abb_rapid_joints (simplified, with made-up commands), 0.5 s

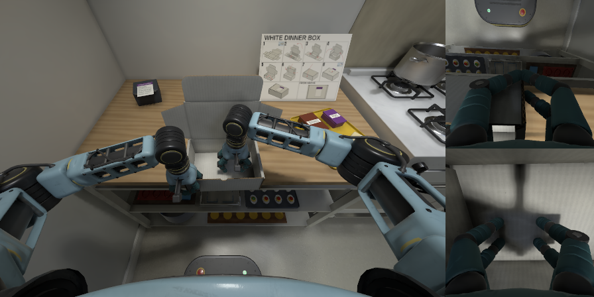R joints 68 23 -81 95 70 -92 -22, 448 -40 858, 0 0 -100, -2 100 0, 45, tips 18 -30 131, 19 31 131, -19 30 130, -19 -32 131. L joints 57 43 -72 125 67 -98 -12, 355 115 868, 0 -1 -100, -4 100 -1, 0, tips 19 7 127, 19 -3 125, -19 -14 129, -19 11 128. Torso joints 680. Base. Head 0 52. Camera 126 0 1373, 61 0 -79, 0 -100 0
T_ROB_R: MoveAbsJ [68.4,22.9,-80.5,94.7,70.3,-92.1,-21.7], v10, fine, tool0;
T_ROB_R: g_MoveTo 45.4;
T_ROB_R: Set_thumb [18.2,-30.5,130.8];
T_ROB_R: Set_index [18.6,31.2,130.6];
T_ROB_R: Set_middle [-18.6,29.5,130.5];
T_ROB_R: Set_ring [-18.6,-32.0,130.9];
T_ROB_L: MoveAbsJ [56.6,43.1,-72.1,124.7,67.2,-98.1,-11.7], v10, fine, tool0;
T_ROB_L: g_MoveTo 0.0;
T_ROB_L: Set_thumb [18.6,6.9,126.8];
T_ROB_L: Set_index [18.6,-3.0,125.5];
T_ROB_L: Set_middle [-18.6,-14.2,128.6];
T_ROB_L: Set_ring [-18.6,10.9,127.8];
Set_torso [679.8];
Set_base [0.0,0.0,0.0];
Set_head [-0.1,52.0];

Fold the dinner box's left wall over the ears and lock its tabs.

T_ROB_R: MoveAbsJ [67.6,23.0,-81.2,94.1,69.4,-91.0,-22.1], v10, fine, tool0;
T_ROB_R: g_MoveTo 43.0;
T_ROB_R: Set_thumb [19.2,-29.4,131.8];
T_ROB_R: Set_index [18.6,30.2,130.9];
T_ROB_R: Set_middle [-18.6,30.6,131.6];
T_ROB_R: Set_ring [-18.6,-29.9,131.2];
T_ROB_L: MoveAbsJ [57.5,43.3,-71.1,125.3,68.5,-99.1,-11.6], v20, fine, tool0;
T_ROB_L: g_MoveTo 15.4;
T_ROB_L: Set_thumb [18.6,16.9,129.9];
T_ROB_L: Set_index [18.6,-15.5,129.6];
T_ROB_L: Set_middle [-18.6,-21.1,130.4];
T_ROB_L: Set_ring [-18.6,18.7,130.2];
Set_base [0.1,-0.1,0.0];
